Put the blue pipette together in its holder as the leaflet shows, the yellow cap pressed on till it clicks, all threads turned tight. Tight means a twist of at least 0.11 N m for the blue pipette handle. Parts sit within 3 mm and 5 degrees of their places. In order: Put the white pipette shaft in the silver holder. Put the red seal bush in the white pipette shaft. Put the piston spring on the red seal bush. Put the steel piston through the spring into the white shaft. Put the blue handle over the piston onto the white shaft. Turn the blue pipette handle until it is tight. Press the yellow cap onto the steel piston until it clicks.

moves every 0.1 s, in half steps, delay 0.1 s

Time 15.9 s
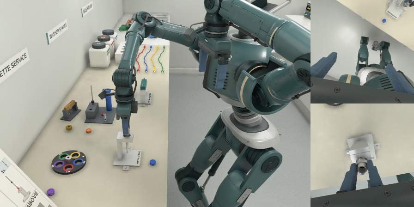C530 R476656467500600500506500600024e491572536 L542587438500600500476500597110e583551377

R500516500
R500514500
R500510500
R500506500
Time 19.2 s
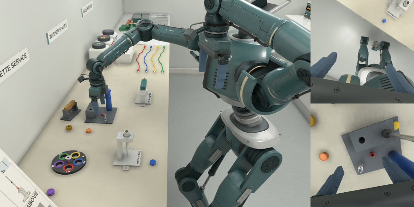C530 R437676539501600500514500599087e492591581 L542587438500600500476500597110e583551377

R501516498
R500506500
R500500500
hold
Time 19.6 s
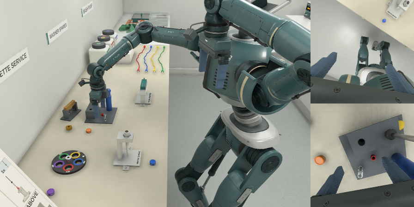C530 R437678539500600500515500599087e491592581 L542587438500600500476500597110e583551377

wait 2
R500508500
R500518500
R501528498
R501532498
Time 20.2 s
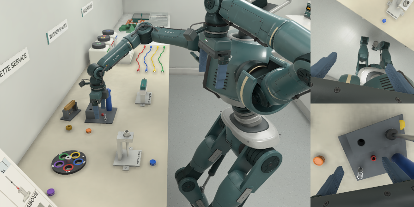C530 R437681539500600500515500599087e491594581 L542587438500600500476500597110e583551377

R501528498
R500520500
hold
hold
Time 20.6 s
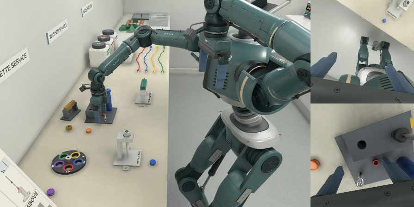C530 R437686539500600500515500599087e491596580 L542587438500600500476500597110e583551377

R500500500500500500460
R500500500500500500460
R500500500500500500460
R500500500500500500460
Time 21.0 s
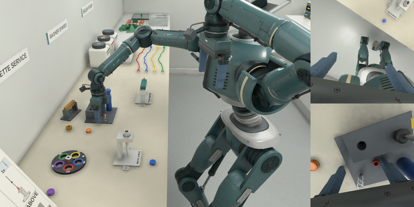C530 R437686539500600500515500599070e491596580 L542587438500600500476500597110e583551377

R500500500500500500460
R500500500500500500460
R500500500500500500463
hold
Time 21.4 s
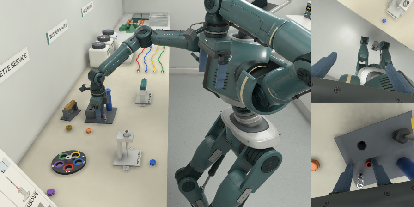C530 R437686539500600500515500599034e491596580 L542587438500600500476500597110e583551377

hold
hold
hold
hold
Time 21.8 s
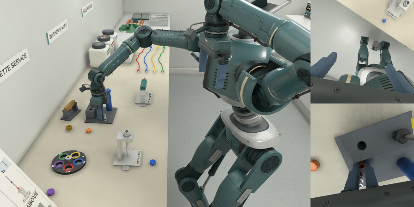C530 R437686539500600500515500599013e491596580 L542587438500600500476500597110e583551377

R500500500500500500497
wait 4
R500488500
R500472500
R501444498
R501420496
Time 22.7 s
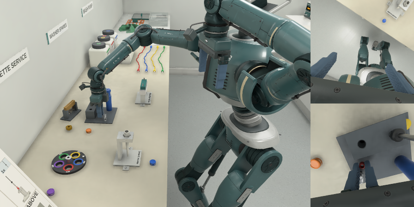C530 R437680539500600500515500599013e491593581 L542587438500600500476500597110e583551377

R506404487
R512398476e510446507
R522406459e508444496
R532418441e502454486
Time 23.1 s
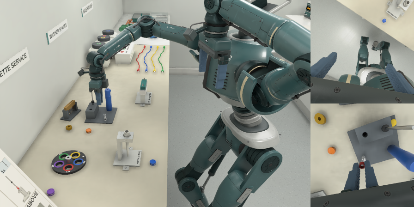C530 R440659534500600500515500599013e493582583 L542587438500600500476500597110e583551377

R539438424e497466476
R544456415e494472467
R548476408e491476457
R552488403
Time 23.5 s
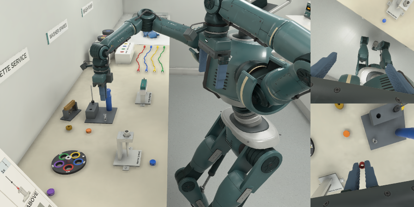C530 R449649517500600500515500599013e492575576 L542587438500600500476500597110e583551377

R552496403
R551500405
R549500405
R552500403e492490428
